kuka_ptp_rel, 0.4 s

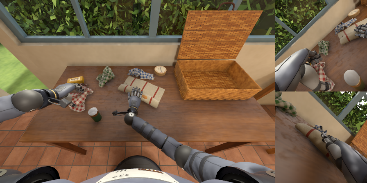R joints 17 -1 -55 76 -53 -62 81, 554 29 -8, 50 -7 -86, 86 -11 50, 29, tips 55 104 74, 27 144 97, 4 153 102, -18 145 98, -40 123 85. L joints 22 91 -41 134 37 -41 58, 443 319 203, 17 -3 -98, -97 17 -17, 70, tips 15 -5 125, 21 -89 126, 4 -89 125, -13 -90 122, -27 -88 110. Torso joints 760. Base. Head 0 52. Camera 125 0 664, 62 0 -79, 0 -100 0

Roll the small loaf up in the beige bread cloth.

R: PTP_REL {A1 0.83, A2 -0.07, A3 0.45, A4 -2.59, A5 -0.19, A6 1.70, A7 1.46}
L: PTP_REL {A1 0.04, A2 -0.21, A3 0.06, A4 -0.15, A5 0.18, A6 -0.11, A7 -0.26}
L: GRIP(69.6)
